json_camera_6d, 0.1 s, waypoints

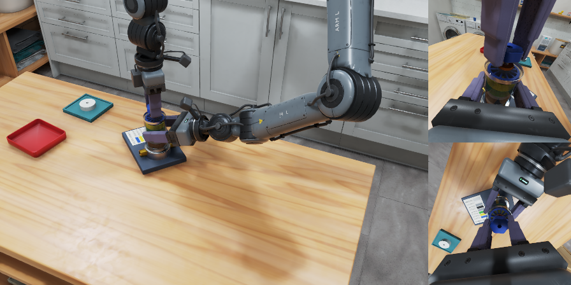R -158 -92 1128, -2 78 63, 35 59 -73, 36. L -164 -37 1175, -92 0 40, 32 -59 74, 60. Base. Camera 809, 1 -78 -63
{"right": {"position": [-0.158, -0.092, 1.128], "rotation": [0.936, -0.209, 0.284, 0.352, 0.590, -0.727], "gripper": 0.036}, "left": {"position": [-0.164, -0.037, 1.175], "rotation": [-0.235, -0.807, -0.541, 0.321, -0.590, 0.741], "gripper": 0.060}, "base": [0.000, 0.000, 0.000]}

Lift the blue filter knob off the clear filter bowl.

{"right": {"position": [-0.158, -0.105, 1.118], "rotation": [0.937, -0.208, 0.282, 0.350, 0.591, -0.727], "gripper": 0.030}, "left": {"position": [-0.164, -0.036, 1.175], "rotation": [-0.238, -0.805, -0.543, 0.318, -0.593, 0.740], "gripper": 0.054}, "base": [0.000, 0.000, 0.000]}
